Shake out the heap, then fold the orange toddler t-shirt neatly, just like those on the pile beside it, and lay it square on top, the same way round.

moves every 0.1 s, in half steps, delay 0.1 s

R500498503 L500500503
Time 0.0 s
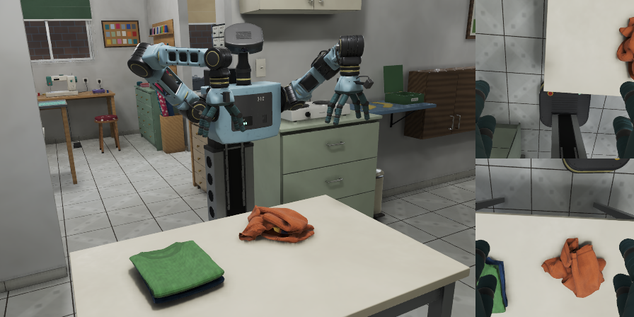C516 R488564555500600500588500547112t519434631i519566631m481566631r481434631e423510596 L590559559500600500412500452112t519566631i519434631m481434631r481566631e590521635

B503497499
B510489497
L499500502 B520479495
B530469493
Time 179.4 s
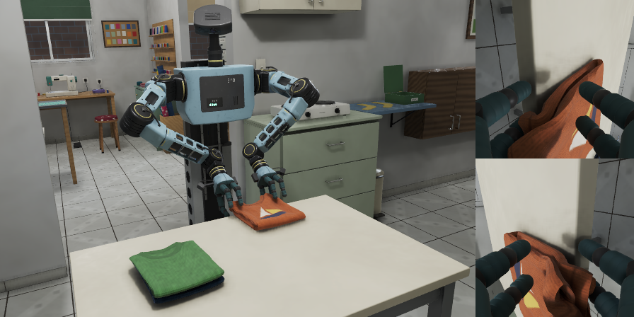C516 R495632554534557426476582552041t519471631i519529631m481529631r481471631e416558577 L533633572533558425524418447041t519529631i519471631m481471631r481529631e566547630

R497496508498496499500t500506500i500495500m500495500 L494496515500496500500t500495500i500505500m500505500r500495500
R496494509498494499500t500506500i500495500m500495500r500505500 L494494515500494500500t500495500i500505500m500505500r500495500
R496492509t500506500i500495500m500495500r500505500 L495494514t500495500i500505500m500505500r500495500
R497492508500494500500t500506500i500495500m500495500 L494494513500496500500t500495500i500505500m500505500r500495500
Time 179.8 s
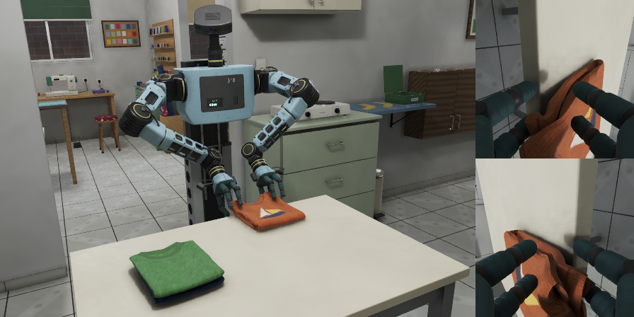C516 R495632555536557426476582551028t519479631i519523631m481523631r481477631e414557577 L533632574535558426525418448028t519522631i519477631m481477631r481522631e566547630

R498494506t500506500i500495500m500495500r500505500 L494496513500496500500t500495500i500505500m500505500r500495500
R498496506t500506500i500495500m500495500r500504500 L495496511500496500500t500495500i500505500m500505500r500495500
R497498508500498500500t500506500i500495500m500495500r500504500 L496496509t500495500i500505500m500505500r500495500
Rt500506500i500495500m500495500r500504500 L497498508t500495500i500505500m500505500r500495500
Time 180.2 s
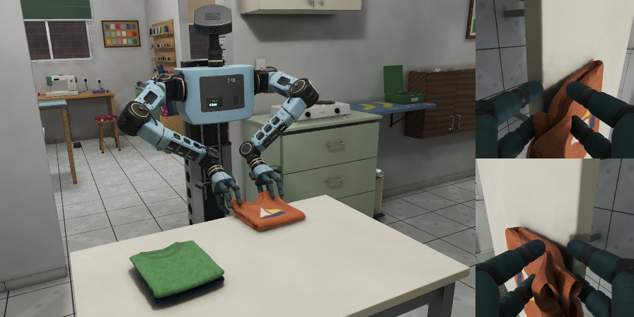C516 R494631556538557427474582551015t519486631i519517631m481518631r481482631e413557577 L532632576536558427526418448017t519516631i519483631m481482631r481517631e566547630

R498498506t500506500i500495500m500495500r500504500 Lt500495500i500505500m500505500r500495500
Rt500506500i500495500m500494500r500504500 L498500506t500495500i500505500m500505500r500495500
R499500504t500506500i500495500m500494500r500505500 Lt500495500i500505500m500506500r500494500
Rt500506500i500495500m500494500r500505500 Lt500495500i500505500m500506499r500494499
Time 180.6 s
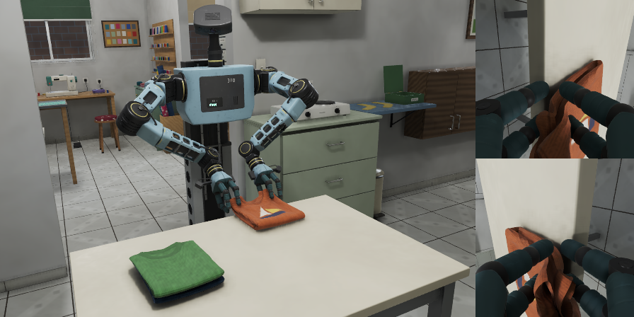C516 R494631557538557427474582551002t519493631i519512631m481512631r481486631e413557577 L531632576537558427526418448005t518510631i519489631m481486632r481513632e565548630

Rt500506500i500495500m500494500r500505500 Lt500495500i500505500m500507499r500493499
Ri500494500m500493500r500506500 Lt500495500i500505500m500508499r500492499
R500498503i500493499m500492499r500507499 Lt500495500i500505500m500505499r500497499
Ri500492499m500491499r500508499 Lt500494500i500506500m500503499
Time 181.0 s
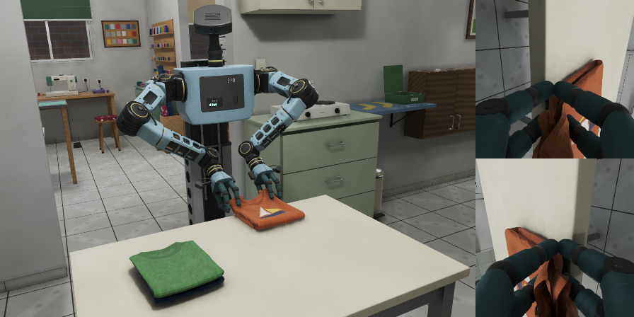C516 R494631557538557427474582551000t519497633i519510633m481509633r481488633e413557577 L531632576537558427526418448000t518505632i519492632m481488633r481512633e565548630

Ri500491498m500496498r500504498 Li500507499m500503498
Rt500507497i500490496m500489495r500511496 Lt500494497i500509496m500511496r500488496
Rt500516491i500477487m500476486r500524487 Lt500485491i500523487m500525488r500474488
Rt500524484i500465475m500464475r500536477 Lt500477484i500535475m500537477r500463477
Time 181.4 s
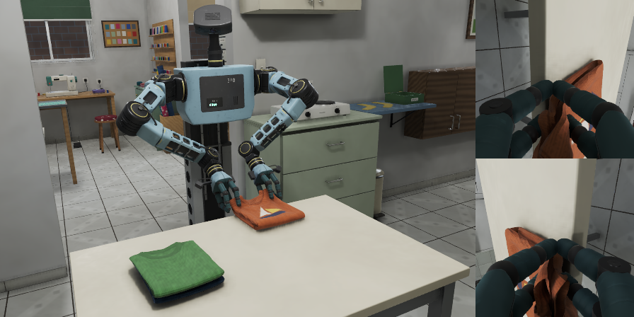C516 R494631557538557427474582551000t519497633i519508633m481508633r481488633e413557577 L531632576537558427526418448000t518504632i519492633m481488632r481511632e565548630

Rt500529479i500459467m500457466r500543468 Lt500472480i500541467m500543468r500457468
Ri500459466 Li500541467
Li500541466m500543467r500457467
Rm500458466r500542468
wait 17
R500488500 L502488501
R501476498502500501500 L502476497
R505460493503500502500 L505460493502500501500
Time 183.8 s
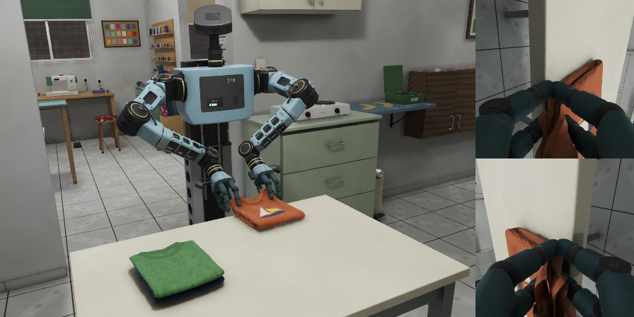C516 R494630557538557427474582551000t519499631i519507633m481508633r481489632e413556577 L531631576537558427526419448000t518502631i519493633m481489632r481510632e566547630

R507448490503500502500 L505448489503500502500
R508442486503500502500e493458493 L509442487506500502500e517452507
R510440482505500503500 L510440482506500502500
R512440479507500505500 L512440479508500503500
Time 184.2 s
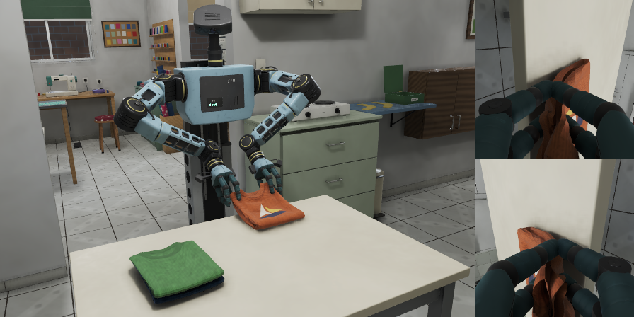C516 R495623555538559428473581552000t519499631i519507633m481508633r481489632e411550576 L532623574536560428527420447000t518502631i519493633m481489632r481510632e569540631

R513440475508500506500 L513442475507500505500
R517442473509500504500 L515444471508500506500
R516444470511500505500 L517444468508500506500
R518446467511500505500 L518446467511500505500e512454514
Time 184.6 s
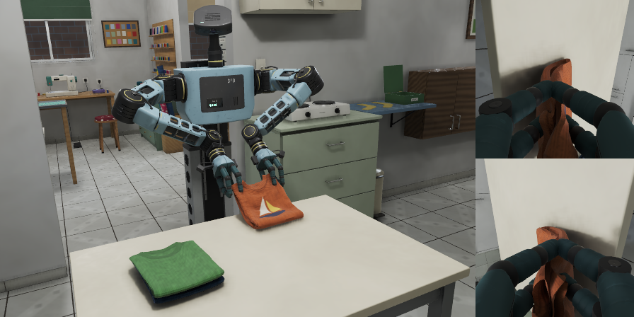C516 R497614551536563431471578556000t519499631i519507633m481508633r481489632e410544576 L534615570535564431529423443000t518502631i519493633m481489632r481510632e572533633

R520446465511500505500 L521446463511500505500e514460515
R521448463511500505500 L521450463511500505500e512464514
R521450463510500507500 L522450462511500505500e512472514
R522452462510500507500 L523452460511500505500e508476510
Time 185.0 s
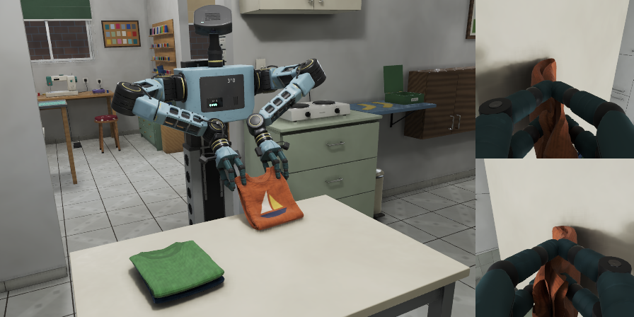C516 R500606545534568435469573561000t519499631i519507633m481508633r481489632e411537575 L537607564533569435531428439000t518502631i519493633m481489632r481509632e574527635

R524454458510500507500 L523454457511500505500e503474509
R525456457511500505500 L524456456510500507500
R525458457511500505500 L524458456510500507500r500458468
R525456457511500505500 L525458457510500507500
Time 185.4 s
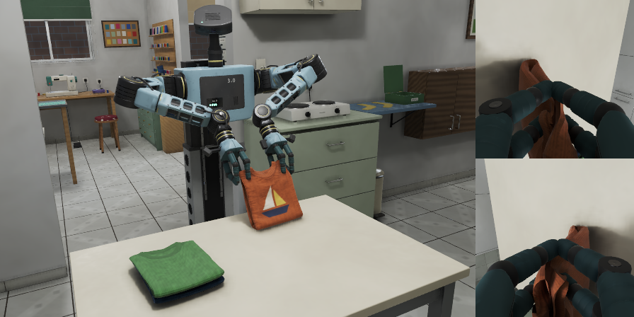C516 R503599538531573439466568565000t519499631i519507633m481508633r481489632e415533575 L541600557531574440534433434000t518502631i519493633m481489633r481509632e574524637

R524454458511500505500 L524458458511502505500
R522452462511500505500 L522454462511502505500
R520450465511500505500 L520452465511502505500
R517448468511500505500 L517448468511500505500
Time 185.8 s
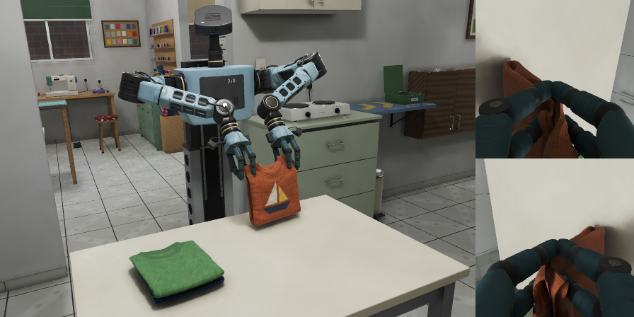C516 R507593531529578444465563569000t519499631i519507633m481508633r481489632e419529575 L545593550528578445535438430000t518502631i519493633m481489633r481509632e574522637

R515444471511500505500 L515446471511500505500
R513442475511500505500 L514442473511500505500
R513440478511500505500 L513442478510500507500
R510446482508500506500e528478502 L510446482508500506500r500459468
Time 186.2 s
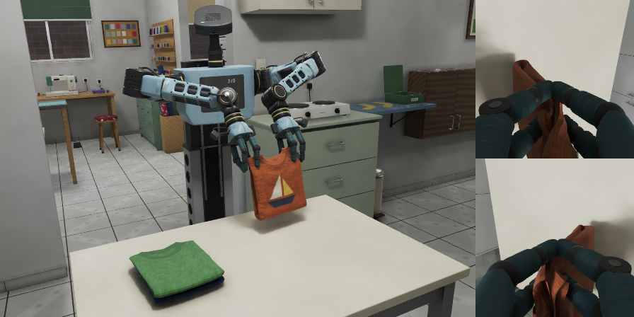C516 R509584526527582449463557573000t519499631i519507633m481508633r481489632e422526575 L547585545525583450537444426000t518502631i519493633m481488633r481509632e573521636

R508456489507500505500e525478503 L508458489507500505500
R505472493e516488501 L505472493
Re510498500
hold
